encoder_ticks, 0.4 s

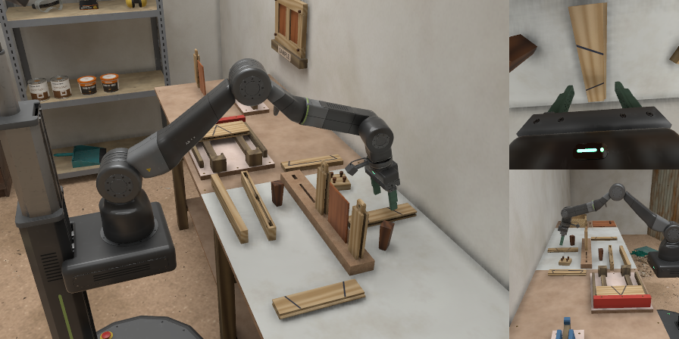R joints 10 62 43 3 60 -12, 789 -187 74, 26 0 -97, -1 100 0, 78. Torso joints 463. Base. Camera 41 -1206 864, 28 82 -50, 95 -32 -1
2165,2756,2536,2086,2730,1912,78,463,0,0,2048

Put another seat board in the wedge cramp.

2164,2766,2547,2086,2707,1910,78,463,0,0,2048
